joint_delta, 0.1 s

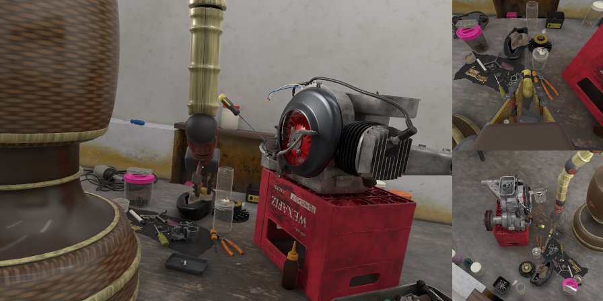R joints 35 62 76 39 -77 -40 3, 481 -105 224, 51 40 -76, 63 -78 0, 21. Torso joints 4. Camera -237 -807 538, 74 65 -18, 67 -74 10

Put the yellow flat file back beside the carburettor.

R485588457449514503505480
